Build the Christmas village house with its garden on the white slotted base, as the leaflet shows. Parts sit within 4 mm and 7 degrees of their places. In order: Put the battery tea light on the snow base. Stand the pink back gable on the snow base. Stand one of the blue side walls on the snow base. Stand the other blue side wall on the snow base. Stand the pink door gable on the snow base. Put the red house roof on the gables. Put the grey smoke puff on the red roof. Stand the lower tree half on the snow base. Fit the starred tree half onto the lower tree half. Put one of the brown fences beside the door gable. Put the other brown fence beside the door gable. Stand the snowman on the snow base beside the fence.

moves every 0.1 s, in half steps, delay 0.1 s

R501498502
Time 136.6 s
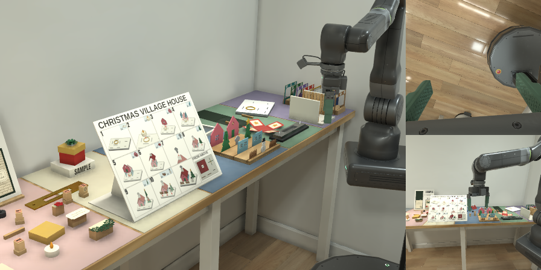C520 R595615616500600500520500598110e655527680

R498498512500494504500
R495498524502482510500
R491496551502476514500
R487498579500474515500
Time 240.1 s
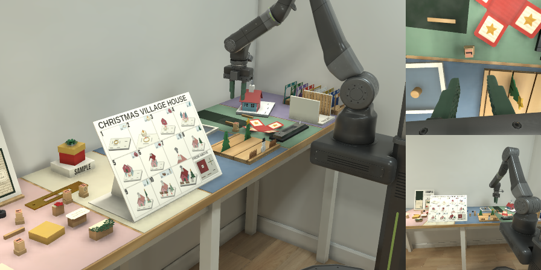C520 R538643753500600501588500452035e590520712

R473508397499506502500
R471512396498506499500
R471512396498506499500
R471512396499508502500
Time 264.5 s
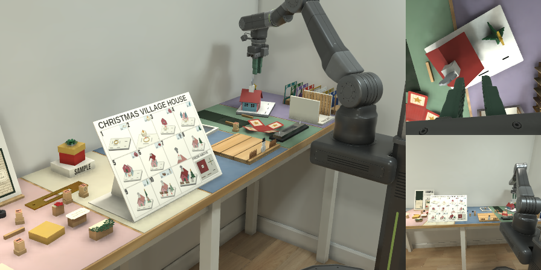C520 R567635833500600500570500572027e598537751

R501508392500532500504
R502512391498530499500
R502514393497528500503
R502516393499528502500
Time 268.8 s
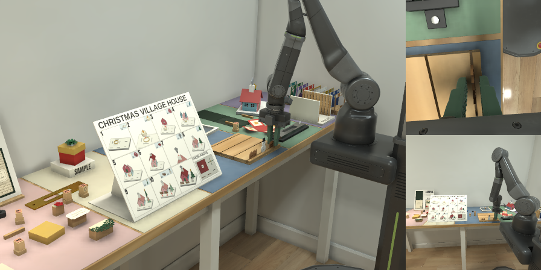C520 R571673709500600500579500439016e579524692

hold
hold
hold
R502480501
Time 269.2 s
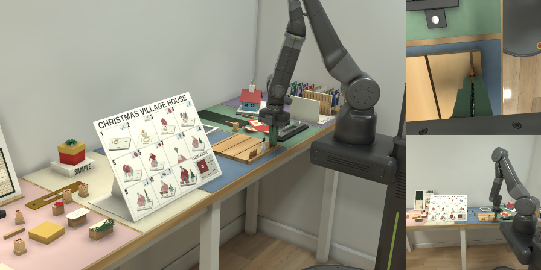C520 R571673709500600500579500439002e579524692

R503462503
R502454513502496501500
R504456530503492503500
R504458559502490504500
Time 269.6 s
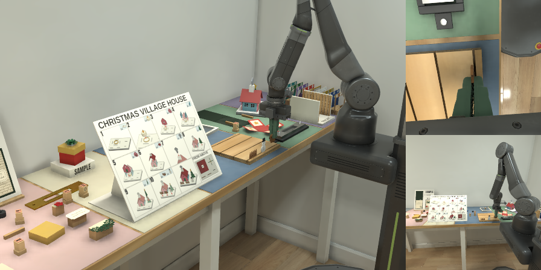C520 R571666710500600500581501441002e587519692

R506462585502490504500
R506470600503490503500
R505478605504490501500
R505488607502492501500
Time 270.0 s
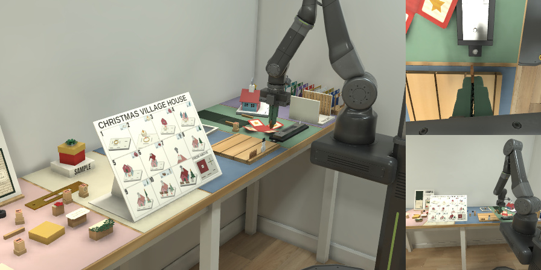C520 R572658729497600501585504448002e598514701

R506494609502492501500
R508498610503492503500
R506500609503492503500
R506500609502494501500
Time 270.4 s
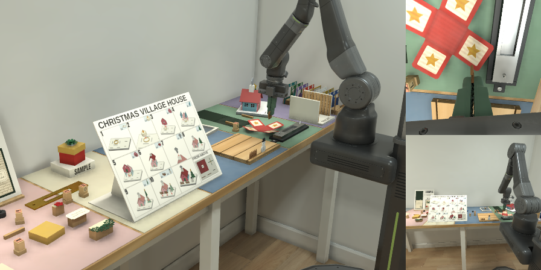C520 R573657753495600502588506453002e600516714

R506500609503494500500
R508500607504492501500
R506500606503492503500
R506500606502494504500
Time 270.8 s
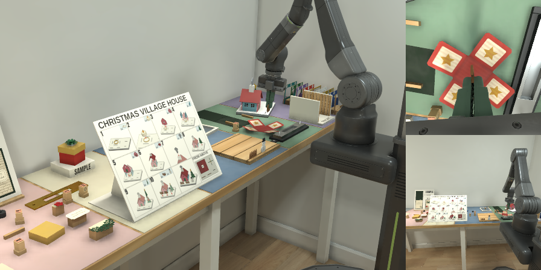C520 R574657777493600503590507458002e600521727

R506502606503492503500
R506510603503492503500
R506520600502492501500
R505532592502490504500
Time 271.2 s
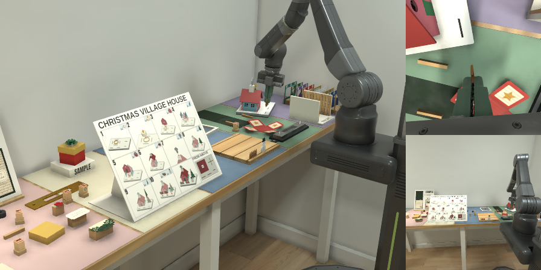C520 R576659804491600503593509464002e601531745

R504542578502488504500
R503542548503490503500
R501536520503494503500
R500518503
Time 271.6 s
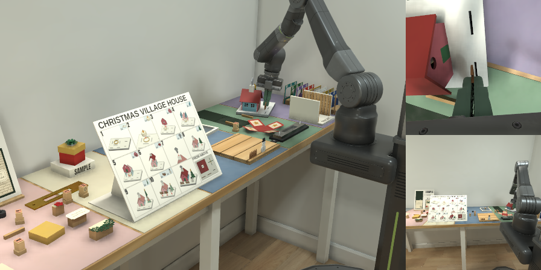C520 R576668816489599503595512471002e600539754

hold
hold
R500498497
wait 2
R498498496
hold
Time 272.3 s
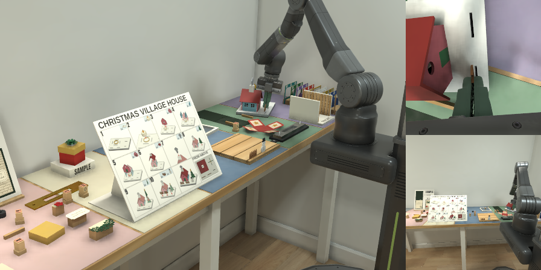C520 R576669816488599504595512471002e599540756

hold
hold
R505506497500498500500
R507512498
R505512497
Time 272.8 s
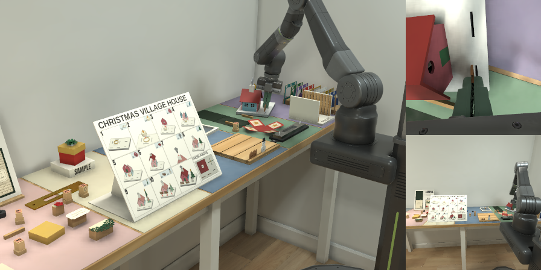C520 R577670816488599503595512472002e599541756

R503506497
R504502495
R507504495498500496500
R504506495496500489500
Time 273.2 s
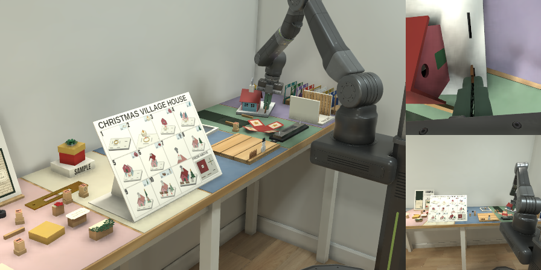C520 R577671816488599503595512472002e599541757

R500506497495500485500
R498510499496500483500
R496510499498500487500
hold
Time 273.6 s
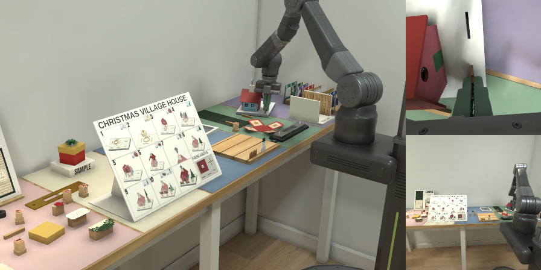C520 R577673816498600500596502472002e596544757

hold
hold
R498500499500500500514
hold
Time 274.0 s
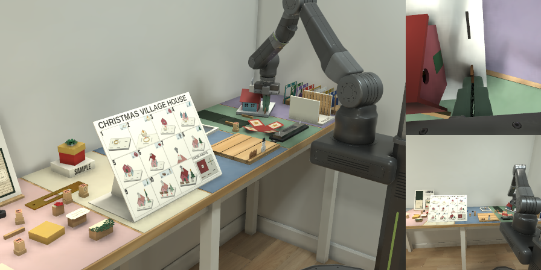C520 R577673816500600500596500472002e595545758

hold
hold
hold
hold
hold
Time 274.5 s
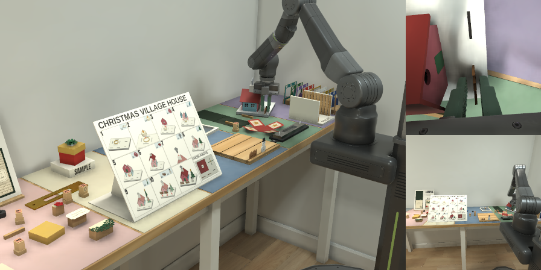C520 R576674816500600500596500472016e595545758

hold
R501478498
R501456496
R499434492500502500500
R497426482500504500500
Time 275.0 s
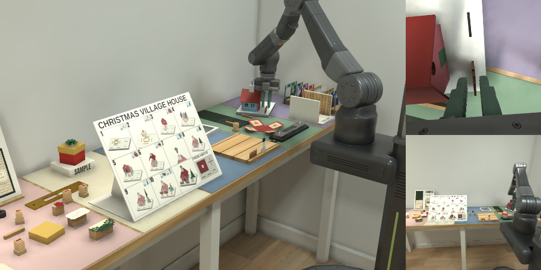C520 R576667815500600500596500472016e596542756

R494440471500506500500
R490464457500508500503
R485484434500508500500
R481492412500508500508
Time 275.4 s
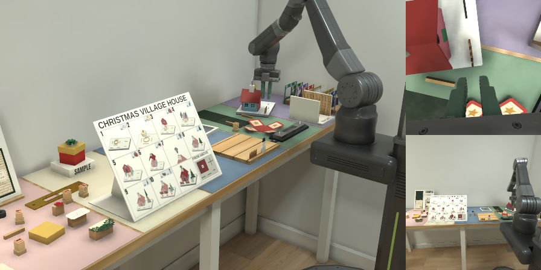C520 R574656806500600500594500466019e598532745

R480498398500508500500
R478500394500508500505
R478500394500506500500
R477500395500506500504
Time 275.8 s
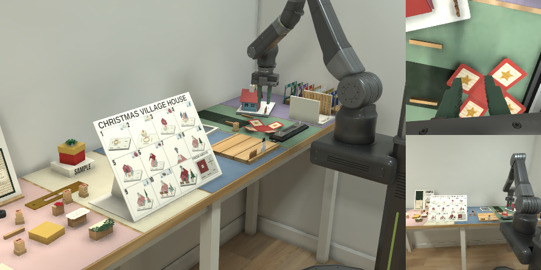C520 R569656783500600500592500461029e596525732

R478500397500506500500
R478500397499506502503
R478500397499506502500
R480500395500506500500
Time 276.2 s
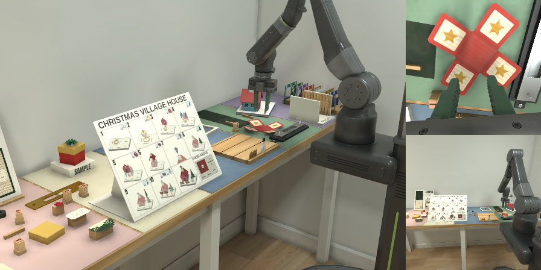C520 R564657760500600500590500456036e594521719

R478502394500504500500
R477500395499504502500
R478500397497506500500
R478500397497506500503
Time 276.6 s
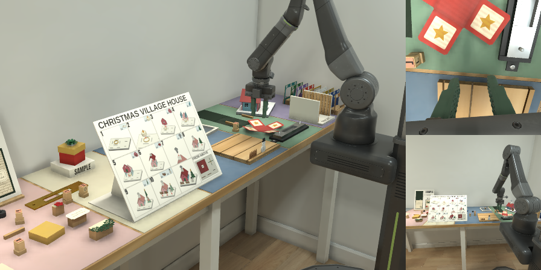C520 R559657737500600500588500453036e592518706

R478500397499506502500
R478500397500506500500
R478500397500506500500
R478502397499506502503
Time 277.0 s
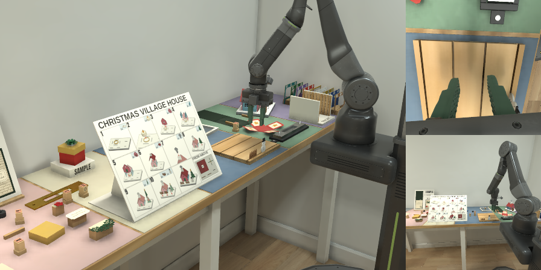C520 R555657717500600501586500449038e591517696

R478502397499506502500
R477504398497508500500
R477514404497510500500
R478522412499510502500
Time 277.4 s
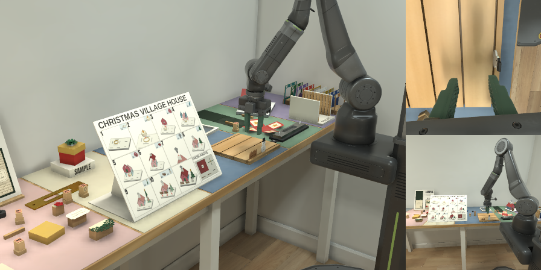C520 R549659692500600500582500443039e589518680

R486526437499508502500
R493526465500508500500
R498516487
hold
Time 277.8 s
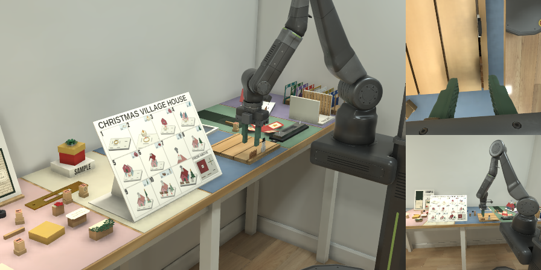C520 R547664682500600501579500439039e584521674

R500500503497500500500
hold
R502500501
hold
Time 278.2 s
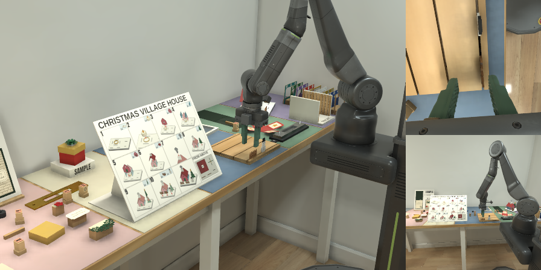C520 R547664683500600500579500439039e584521674

hold
R503498503
R505498504
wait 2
R502500501
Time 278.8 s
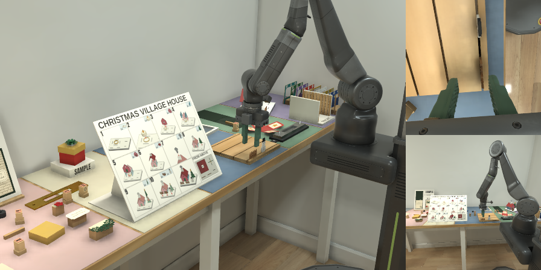C520 R547664683500600500579500439039e584521675

hold
R507506498
R513522491502500501500
R516532487502500501485
R512534492
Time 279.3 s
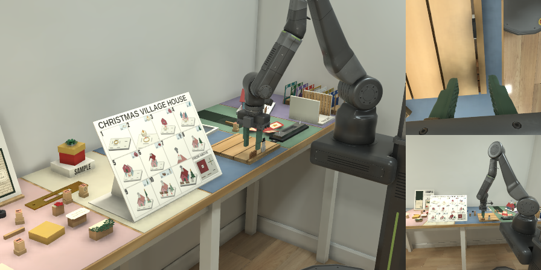C520 R549669681500600501579500439039e581524672

R507528498500500500477
R503518500
R502508501
hold
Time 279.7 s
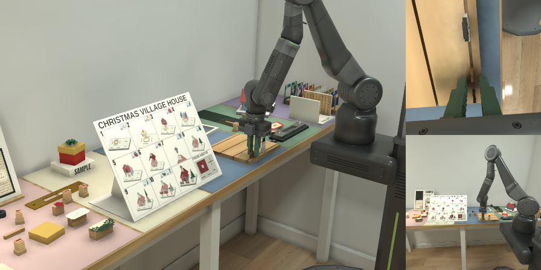C520 R550673681500600501579500439016e577527671

hold
R502500501499500502484
hold
hold
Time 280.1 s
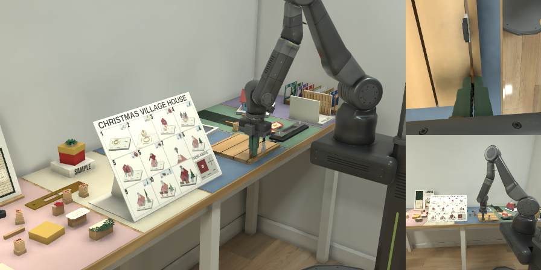C520 R550673681499600500579501439002e577527671

hold
R502480501
R503460503500498500500
R505448512502496501500
R508448528502494501500
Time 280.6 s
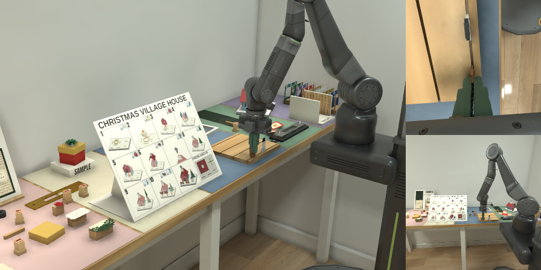C520 R550668681499600500580501440002e584522673

R513454556502492501500
R517462584502492501500
R521474601503492503500
R523484605503492503500
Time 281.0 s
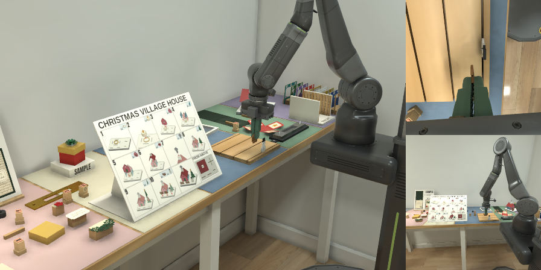C520 R553658695498600501583502444002e592516684

R525492606502492501500
R525498609502494501500
R524500610503494503500
R525500609
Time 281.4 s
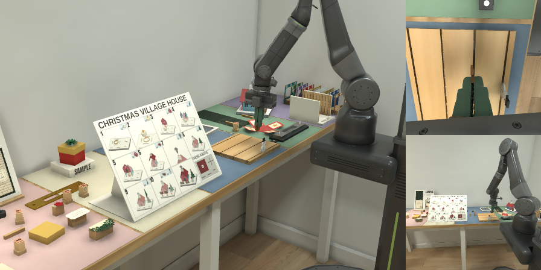C520 R558657719496600501586504449002e594516697

R523500607503496500500
R523500607502494501500
R523500607502494501500
R525500609503496503500
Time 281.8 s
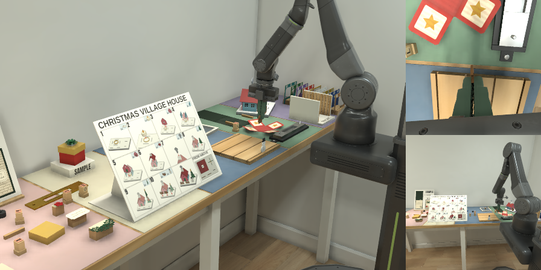C520 R562657740495600502588505452002e595517707

R523500607503496500500
R523502607503494500500
R522500609502494501500
R523500607502496501500
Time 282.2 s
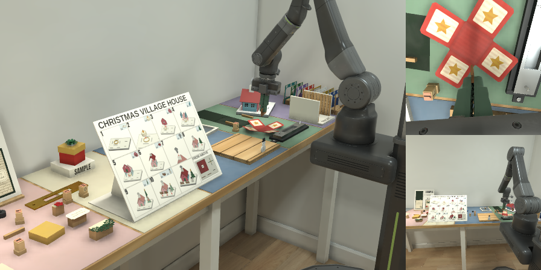C520 R568657767494600502590507456002e598521724

R525500606502496501500
R523500605502494501500
R523502605503494503500
R523502605503496503500
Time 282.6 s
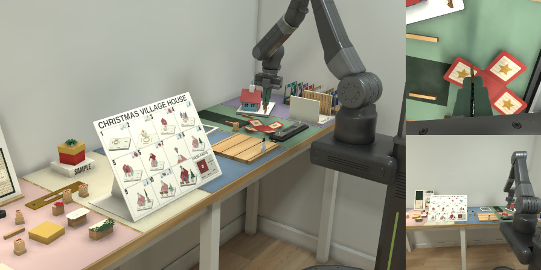C520 R573657791492600502591508460002e600527738

R523504605502494501500
R523506605502494501500
R523510605503494503500
R521514601503492503500
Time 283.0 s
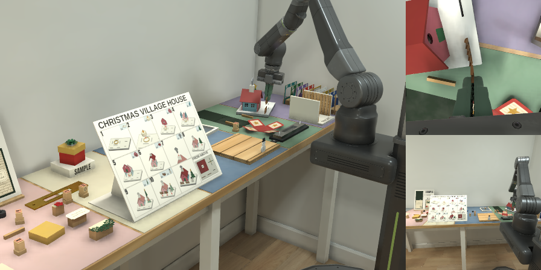C520 R578659814491600503593510464002e602535752

R519526585503492503500
R515534566503492503500
R509536539502494501500
R504532517502496501500
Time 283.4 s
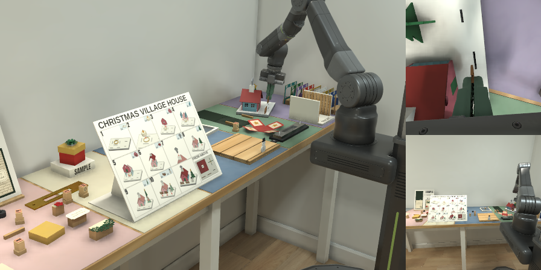C520 R582665832489599503595512470002e603546763

R500520503502496501500
hold
hold
hold
